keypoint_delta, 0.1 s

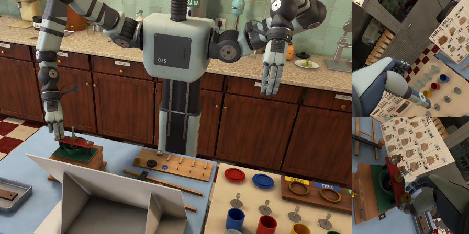R -371 615 898, 0 100 1, 31 1 -95, 32, tips 12 17 104, 20 62 105, 5 62 105, -8 34 55. L 260 330 763, 0 100 0, 25 0 97, 81, tips 13 10 103, 18 -89 104, 3 -89 105, -11 -90 102. Base. Camera 776, 3 51 86, 100 -6 0

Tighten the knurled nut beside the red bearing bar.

R499500500482500483518499515t500500500i500501500m500500500r499500500 L500500499501501501501501501 B500500500
